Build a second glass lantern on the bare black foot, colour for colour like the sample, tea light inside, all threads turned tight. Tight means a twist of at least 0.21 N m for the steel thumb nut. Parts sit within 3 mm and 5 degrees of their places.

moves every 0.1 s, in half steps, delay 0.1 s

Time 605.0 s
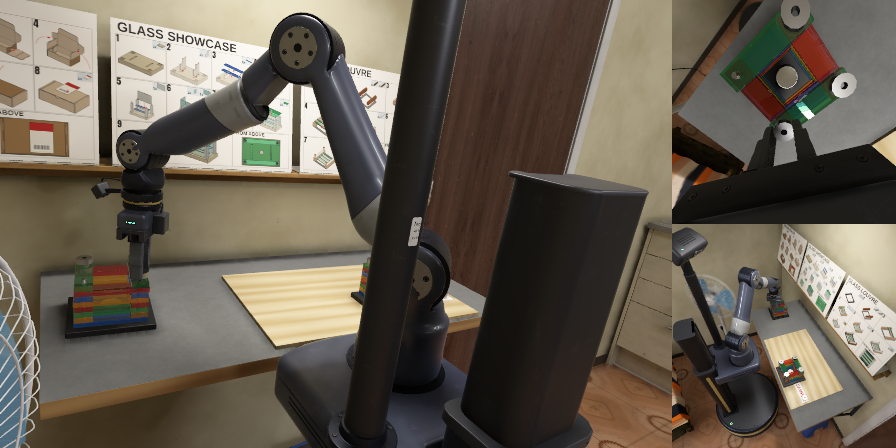C515 R418587446500600500492500600026e486479428

R503500500500500500510
hold
hold
R501498501
R501498501500492500500
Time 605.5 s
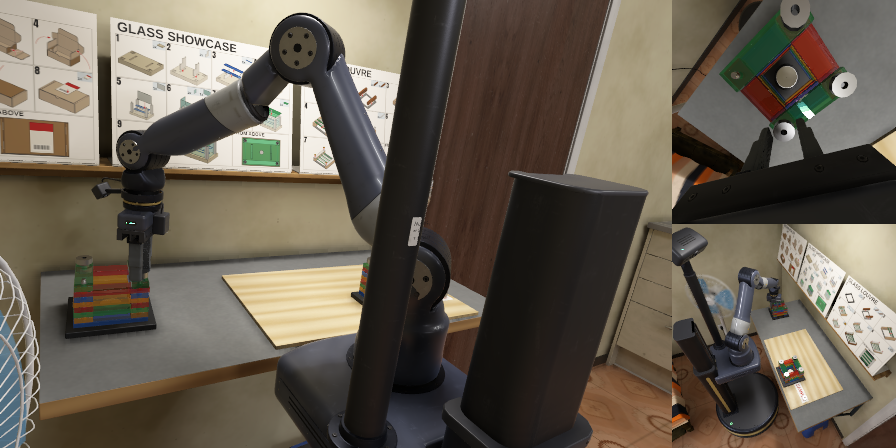C515 R418587446500600500492500600036e486479428

R503498500501454501500
R503498500501412501500
R503498500500394500500
R501500501501392499500
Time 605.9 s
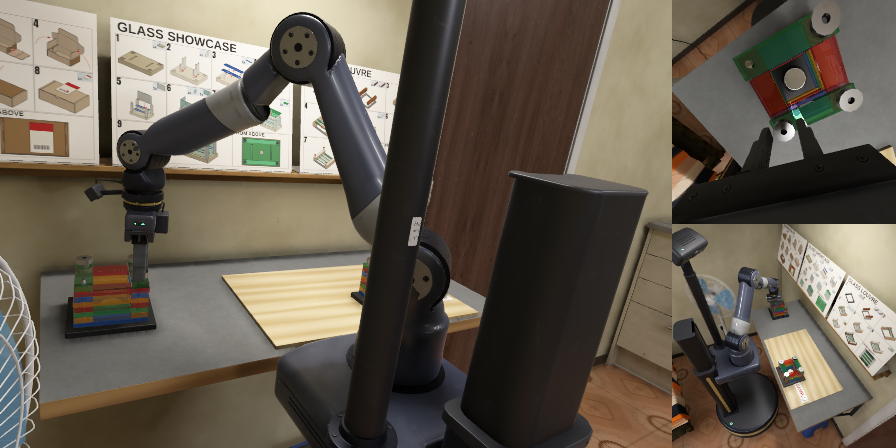C515 R418587446500600500459500591036e486479428

R501500501501390499500
R501500499500390500500
R503500500500390500500
R503500500500390500500
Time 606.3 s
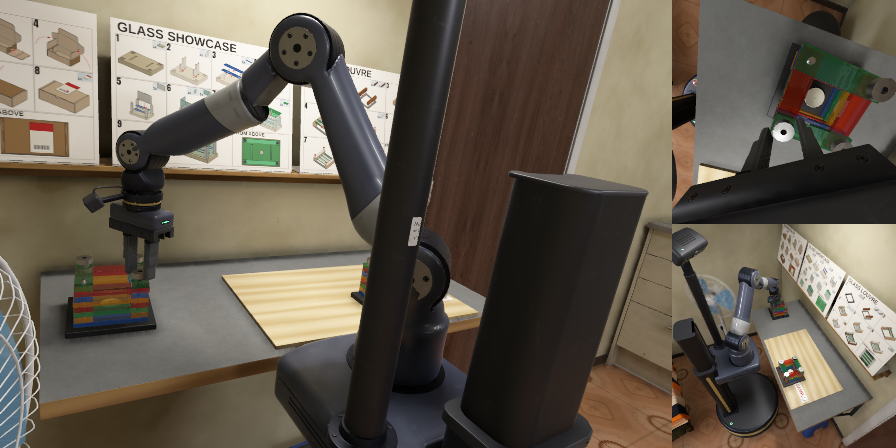C515 R418587447500600500402500521036e486479428

R501498501500392500500
R501498501501392501500
R503500500501390501500
R501500499501392499500
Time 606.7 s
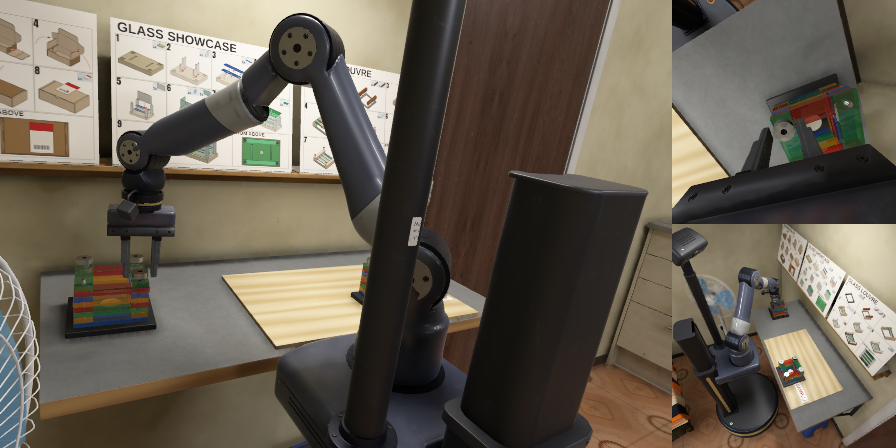C515 R418587447499600500419500442036e486479428

R501500499501392499500
R503500500500392500500
R503498500500392500500
R501498501503390500500
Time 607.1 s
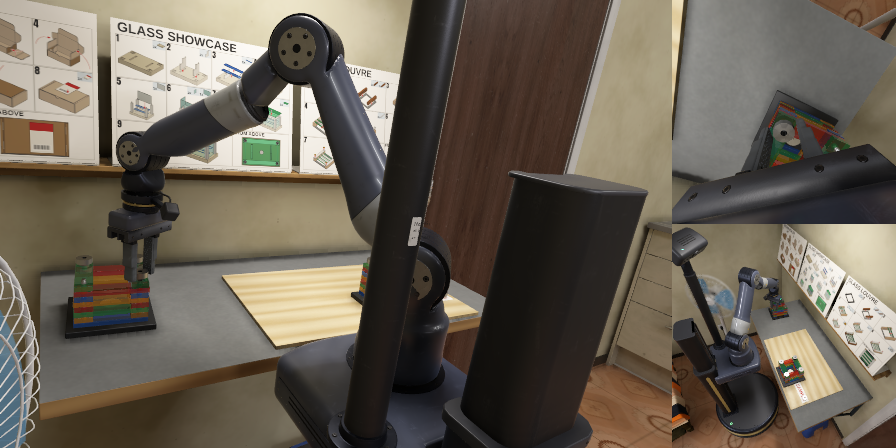C515 R418587447500600500487500401036e485480428

R501500501503392500500
R503500500500392500500
R503500500500390500500
R503500500500392500500
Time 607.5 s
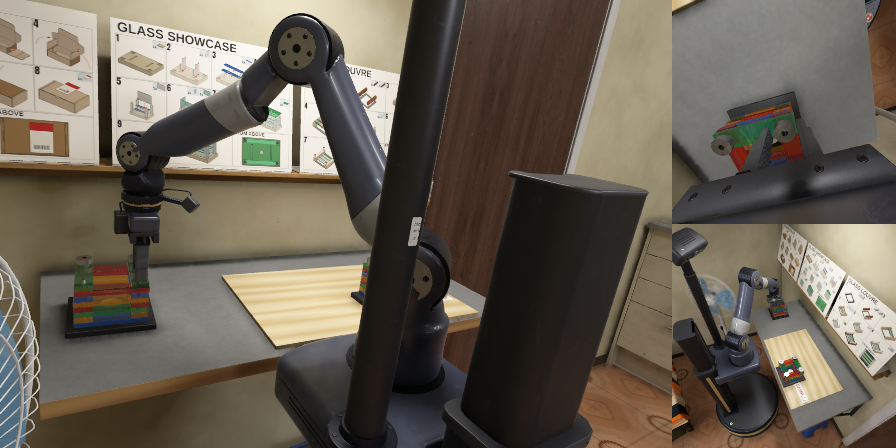C515 R418588447500600500565500424036e485480428

R501498499503392500500
R501498501503392500500
R503500500500390500500
R503500500500392500500
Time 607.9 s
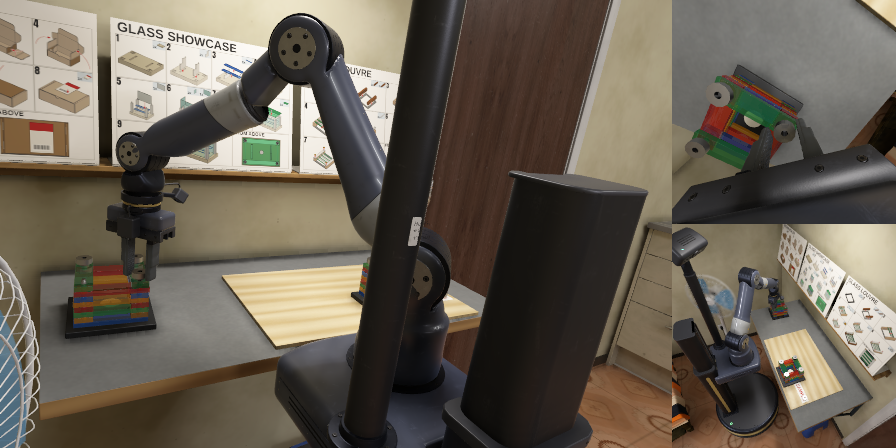C515 R418588447500600500600500496036e485480428

R503500500501392501500
R501498501501398501500
R501498501501436499500
hold
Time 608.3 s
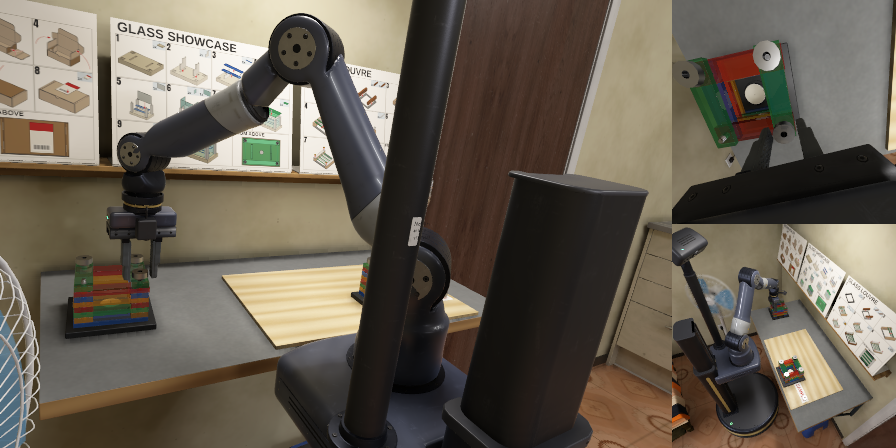C515 R418588447500600500575500567036e485480428

R501500499500498500500
R503498500499500501481
R503498500
hold
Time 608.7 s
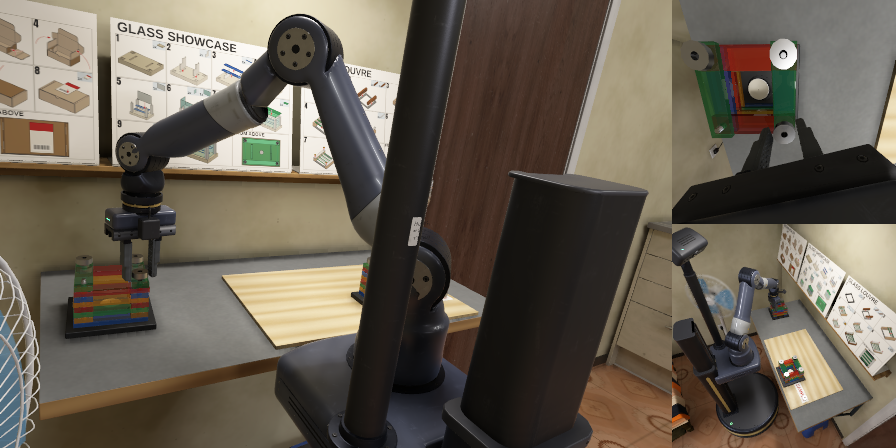C515 R418588447500600500572500569028e485480429

R503500500
R503500500500508500500
R503500500500546500500
R503500500500588500500
